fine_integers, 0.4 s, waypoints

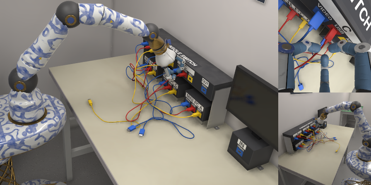R 682 -168 183, 55 -10 -83, 17 -96 23, 19, tips 0 -18 132, 14 9 132, -15 9 132. Base. Camera -132 -1223 909, 43 72 -53, 88 -47 7
68212,-16808,18313,28297,3428,8316,1867,0,-1755,13249,1448,855,13226,-1523,892,13216,0,0,0

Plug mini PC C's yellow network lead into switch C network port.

60207,-15365,19683,28255,6867,8587,1911,0,-1752,13249,1492,900,13227,-1557,908,13219,12,-3,1
